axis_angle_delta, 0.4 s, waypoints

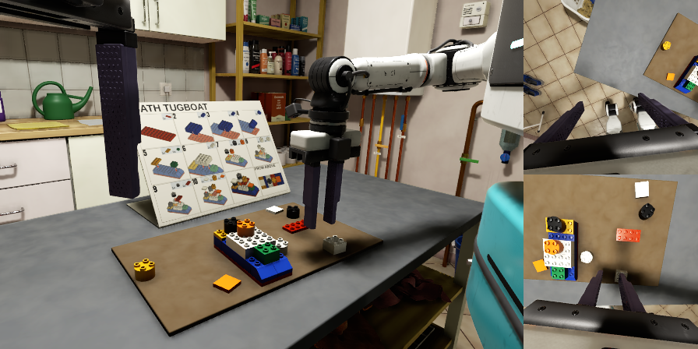R 313 -348 75, 0 0 -100, -63 -77 0, 38. L 429 99 234, 0 0 -100, 0 -100 0, 128. Base. Camera 236 251 318, 30 -92 -26, -95 -32 3

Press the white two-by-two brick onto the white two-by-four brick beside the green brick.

right position: -2.9 -1.6 -2.1; rotation: -0.11 -0.08 -0.99 0.6
left position: 0.0 0.0 0.0; rotation: 0.71 -0.71 0.02 0.1
base: 0.0 0.0 0.0
